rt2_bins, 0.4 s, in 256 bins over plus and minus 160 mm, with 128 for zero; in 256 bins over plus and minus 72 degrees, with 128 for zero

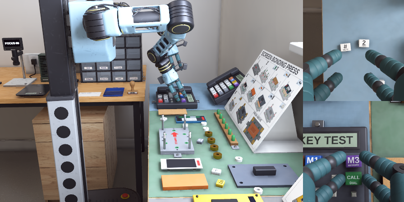R 408 -21 57, 47 -5 -88, -12 -99 -1, 16, tips 19 -17 130, 19 15 130, -19 19 131, -19 -20 131. L 459 299 111, 30 -4 -95, -13 -99 0, 30, tips 19 23 131, 19 -23 131, -19 -24 131, -19 23 131. Base. Camera 110 -1344 501, 12 94 -33, 99 -13 -2

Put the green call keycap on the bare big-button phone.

0 128 127 129 128 128 128 186 128 125 129 128 133 129 128 132 128 128 124 129 128 128 128 128 128 128 185 128 128 128 128 128 128 128 128 128 128 128 128 128 128 128
